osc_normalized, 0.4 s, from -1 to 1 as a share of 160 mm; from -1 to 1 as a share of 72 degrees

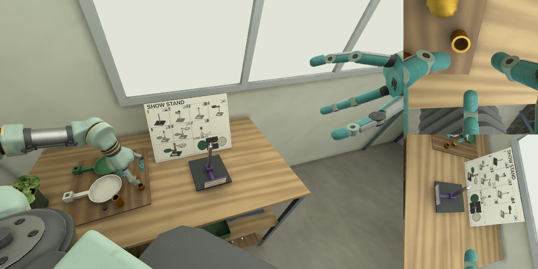R 464 -72 1353, -9 84 -54, 95 24 20, 142, tips 0 -82 147, 71 41 147, -71 41 147. L 324 439 959, 10 -22 -97, 99 -10 12, 50, tips 0 33 146, 28 -16 147, -29 -17 147. Base. Head 25 42. Camera 100 37 1519, 67 31 -67, 42 -91 0

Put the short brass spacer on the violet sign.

[0.004, 0.000, -0.001, 0.000, 0.000, 0.000, -1.00, 0.000, 0.000, 0.000, 0.000, 0.000, 0.000, 0.000, 0.000, 0.000, 0.001, 0.004, -0.043, 0.001, 0.000, -0.003, 0.30, 0.000, 0.000, 0.000, 0.000, 0.000, 0.000, 0.000, 0.000, 0.000, 0.000, 0.000, 0.000, 0.000, 0.000]
